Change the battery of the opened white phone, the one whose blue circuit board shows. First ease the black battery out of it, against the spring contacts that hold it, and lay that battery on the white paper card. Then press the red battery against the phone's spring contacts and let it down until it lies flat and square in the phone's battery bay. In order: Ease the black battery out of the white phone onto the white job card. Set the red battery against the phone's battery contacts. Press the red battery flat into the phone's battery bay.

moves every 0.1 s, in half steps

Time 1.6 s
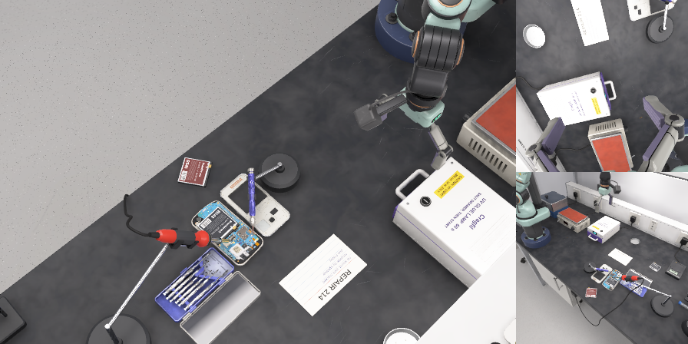C560 R551716387500600500431500573092e567648450

hold
R492508499
R478518499498500502496
R453536499497498505500
R433552500493498507497
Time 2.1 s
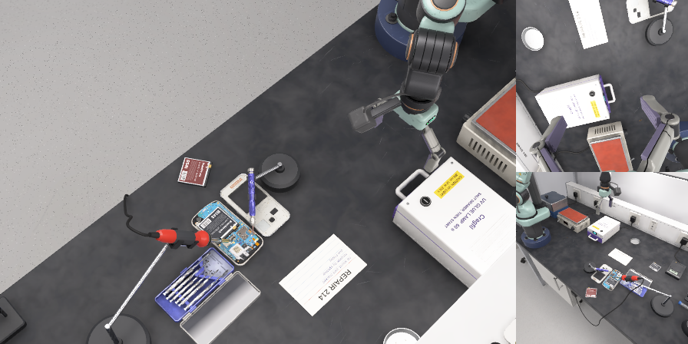C560 R548718386499600499431500572088e566648450

R415566498493498507500
R407574497491498509500
R403578498491498509500
R403578498491498509495
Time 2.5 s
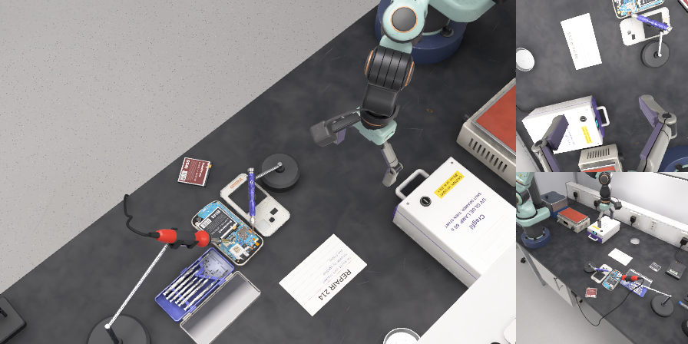C560 R535729386495600495430500572085e561652446

R401578498491498509500
R403576498491498509497
R401576498491498509500
R401578498491498509497
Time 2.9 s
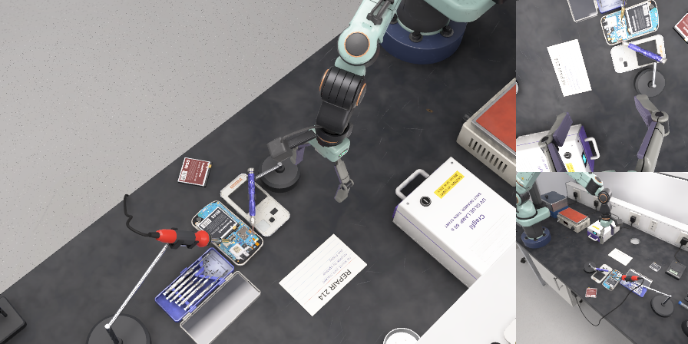C560 R519741386490599491429500571077e555658442

R403578498491498509500
R403578498489496510500
R403578498489496510500
R401578498489498510495
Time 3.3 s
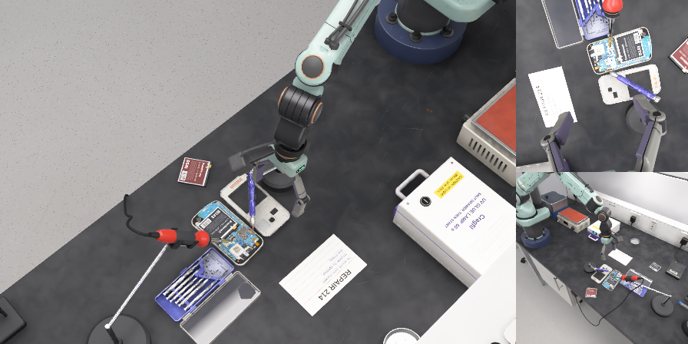C560 R504753385486598486428500570074e547667438

R403578498491498509500
R405576498491498509500
R415568498491498507500
R429556500493498507500
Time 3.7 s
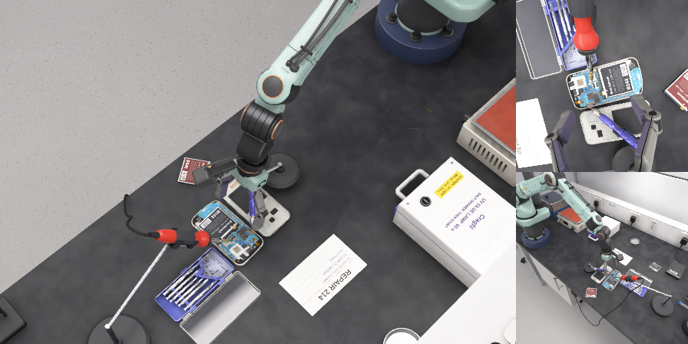C560 R490764385482596481428500569069e538679436

R451538499
hold
R488508500
hold
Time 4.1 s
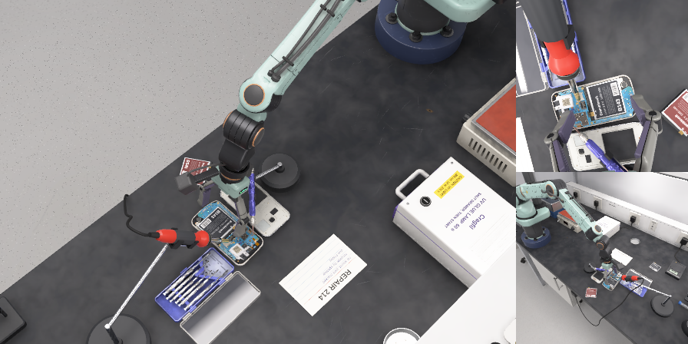C560 R484769385480596479427500569069e534685436

hold
hold
R500504500496500503496
R500508498493500505491
R500514498489500510500
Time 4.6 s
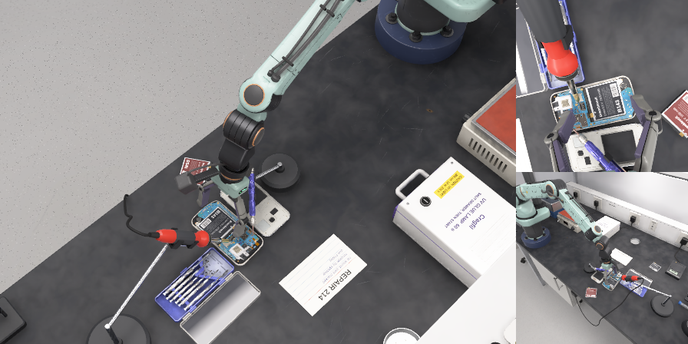C560 R483770385479595478427500569068e534685436

R502516498488498512490
R502518498488498512500
R502520500489498510500
R500518500
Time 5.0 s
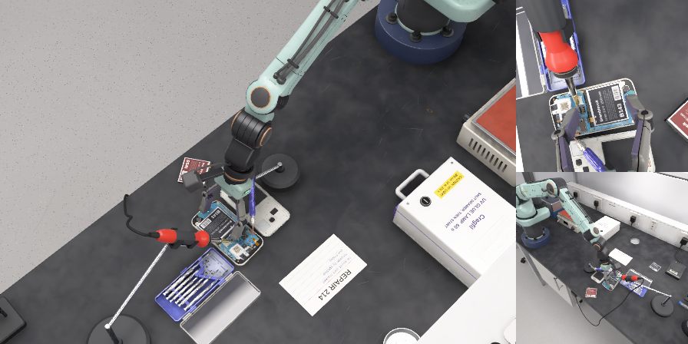C560 R483772385474592472427500568059e535684436

R500516500
R500510500
R500506500
hold
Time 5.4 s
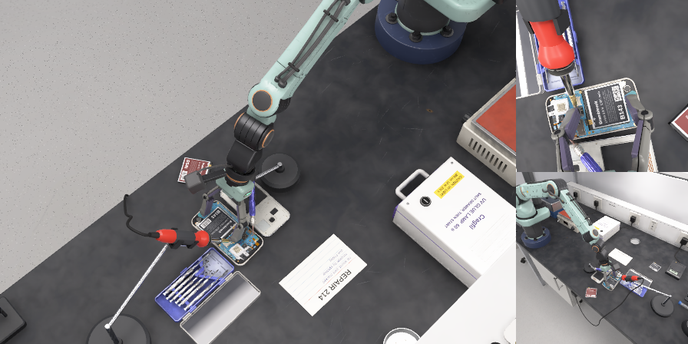C560 R483774385473591470427500568059e535685435

hold
R500502500500500500495
hold
hold
hold
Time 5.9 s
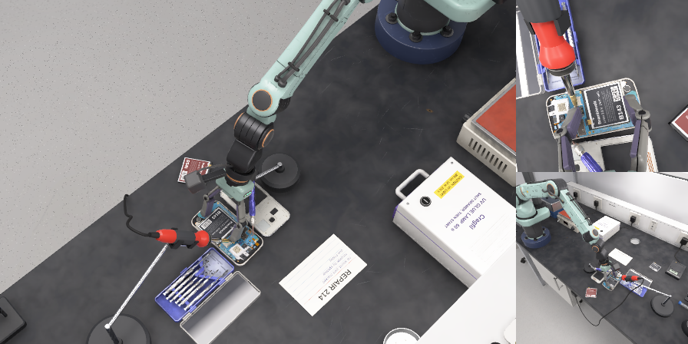C560 R483774385473591470426500568054e535685436

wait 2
R500502500502500502500
hold
R500502500505500503500
R500500500505500505500
